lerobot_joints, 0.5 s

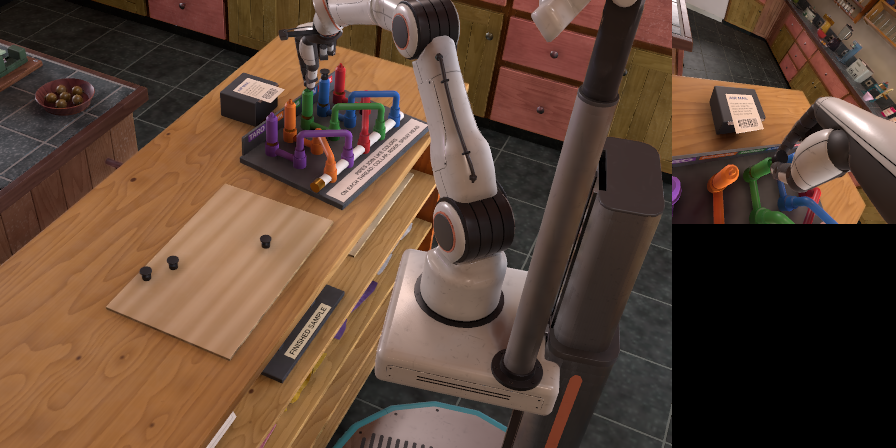R joints 53 37 80 -21 30 9, 522 -616 159, -1 -4 -100, 50 -86 3, 4, tips 22 49 177, 22 84 178, 10 64 89, -14 61 80, -31 59 73. Torso joints 575. Base. Camera 84 1125 1234, 15 -74 -65, -97 -23 5
{"j1.pos": 52.8, "j2.pos": 36.6, "j3.pos": 79.8, "j4.pos": -21.1, "j5.pos": 30.0, "j6.pos": 9.0, "grip.pos": 3, "thumb_x.pos": 21.8, "thumb_y.pos": 48.5, "thumb_z.pos": 176.7, "index_x.pos": 22.4, "index_y.pos": 83.7, "index_z.pos": 177.9, "middle_x.pos": 9.6, "middle_y.pos": 63.8, "middle_z.pos": 89.3, "ring_x.pos": -14.2, "ring_y.pos": 60.7, "ring_z.pos": 80.0, "little_x.pos": -31.1, "little_y.pos": 59.2, "little_z.pos": 72.7, "t1.pos": 574.8, "forward.pos": 0.0, "left.pos": 0.0, "turn_left.pos": 0.0}

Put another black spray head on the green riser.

{"j1.pos": 52.6, "j2.pos": 36.4, "j3.pos": 81.4, "j4.pos": -22.9, "j5.pos": 27.6, "j6.pos": 11.9, "grip.pos": 0, "thumb_x.pos": 23.2, "thumb_y.pos": 60.7, "thumb_z.pos": 173.5, "index_x.pos": 23.4, "index_y.pos": 72.4, "index_z.pos": 174.8, "middle_x.pos": 9.4, "middle_y.pos": 63.5, "middle_z.pos": 89.5, "ring_x.pos": -14.8, "ring_y.pos": 60.4, "ring_z.pos": 80.3, "little_x.pos": -30.3, "little_y.pos": 58.7, "little_z.pos": 73.2, "t1.pos": 574.8, "forward.pos": 0.0, "left.pos": 0.0, "turn_left.pos": 0.0}
